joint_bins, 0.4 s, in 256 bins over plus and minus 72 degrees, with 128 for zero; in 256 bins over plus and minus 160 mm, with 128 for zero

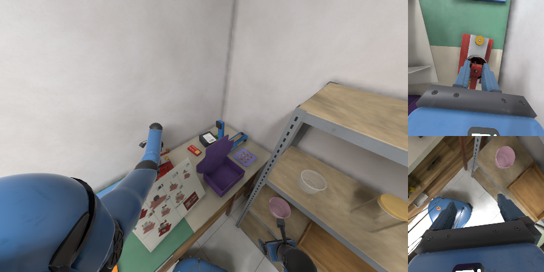R joints 0 -33 142 0 -85 156, 318 -216 1039, 41 0 -91, 38 -91 17, 94. L joints 27 47 45 -14 -98 -67, 575 530 1031, -20 16 -97, 63 78 0, 28. Torso joints 832. Base. Camera 109 25 1764, 70 23 -67, 31 -95 0

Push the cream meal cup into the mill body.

128 128 128 128 128 128 255 128 128 130 128 126 128 102 128 128 128 128
